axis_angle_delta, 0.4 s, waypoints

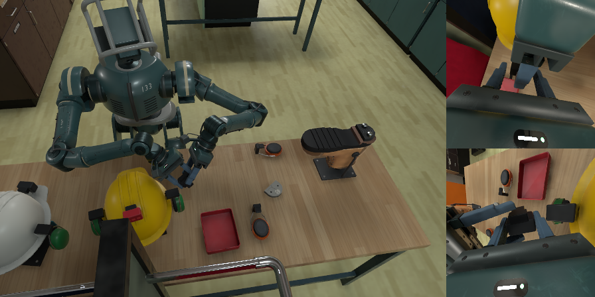R 465 179 215, 27 61 -74, 33 -78 -53, 51. L 460 184 230, 41 -52 -75, -90 -12 -42, 56. Base. Camera 1004 188 1087, -60 13 -79, 16 99 4

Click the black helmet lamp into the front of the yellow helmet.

right position: -1.3 -0.8 0.5; rotation: -0.93 0.31 -0.19 1.3; gripper: 4.2
left position: -2.4 3.0 4.3; rotation: 0.37 -0.85 -0.38 0.2
